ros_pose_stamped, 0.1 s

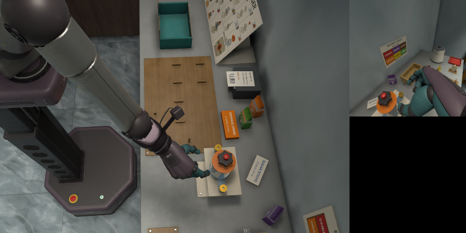R 542 -285 328, 61 20 -77, 32 -95 2, 32, tips 15 14 124, 15 80 125, 6 43 74, -10 40 66, -22 40 59. Base. Camera 437 -541 1163, 4 43 -90, 100 -6 1
pose: {position: {x: 0.5425, y: -0.2853, z: 0.3279}, orientation: {x: -0.927, y: -0.156, z: -0.338, w: 0.049}}
gripper: {position: 0.0322}
thumb: {thumb_x: 0.0149, thumb_y: 0.0142, thumb_z: 0.1244}
index: {index_x: 0.0151, index_y: 0.0796, index_z: 0.1252}
middle: {middle_x: 0.0063, middle_y: 0.0434, middle_z: 0.0744}
ring: {ring_x: -0.0098, ring_y: 0.0401, ring_z: 0.0661}
little: {little_x: -0.0216, little_y: 0.0395, little_z: 0.0593}
base: {forward: 0.0000, left: 0.0000, turn_left: 0.000}

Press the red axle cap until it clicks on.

pose: {position: {x: 0.5235, y: -0.2924, z: 0.3378}, orientation: {x: -0.899, y: -0.151, z: -0.406, w: 0.062}}
thumb: {thumb_x: 0.0149, thumb_y: 0.0141, thumb_z: 0.1244}
index: {index_x: 0.0152, index_y: 0.0797, index_z: 0.1252}
middle: {middle_x: 0.0063, middle_y: 0.0433, middle_z: 0.0735}
ring: {ring_x: -0.0097, ring_y: 0.0404, ring_z: 0.0654}
little: {little_x: -0.0214, little_y: 0.0396, little_z: 0.0594}
